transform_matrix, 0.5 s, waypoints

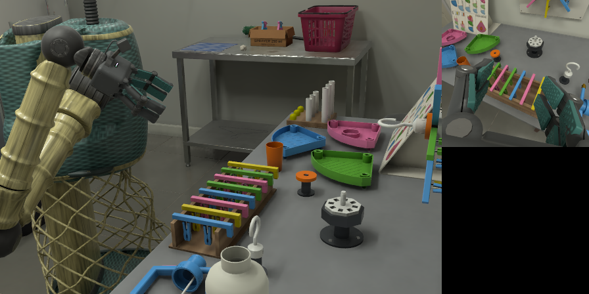R 325 -619 316, 82 7 -57, -15 -93 -33, 72. Camera 466 -1692 615, -1 93 -36, 100 -1 -5
matrix: 0.560 -0.148 0.815 0.325 -0.352 -0.933 0.072 -0.619 0.750 -0.327 -0.575 0.316; gripper: 0.072

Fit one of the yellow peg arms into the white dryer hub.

matrix: 0.613 -0.419 0.670 0.379 -0.278 -0.908 -0.313 -0.677 0.740 0.006 -0.673 0.159; gripper: 0.031
